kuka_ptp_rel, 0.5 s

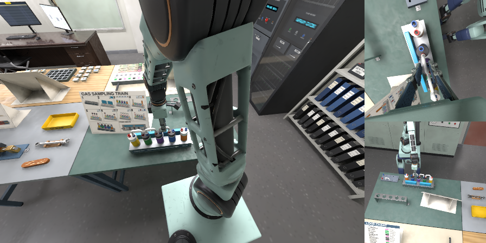R joints -34 15 -19 125 8 41 108, 390 104 218, 0 0 -100, -99 15 0, 24. Torso joints 444. Base. Head -16 52. Camera -8 114 753, 59 -17 -79, -28 -96 0

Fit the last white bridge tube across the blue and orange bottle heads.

PTP_REL {A1 1.30, A2 -5.87, A3 -2.02, A4 -0.56, A5 -2.96, A6 6.08, A7 -1.10}
GRIP(34.8)
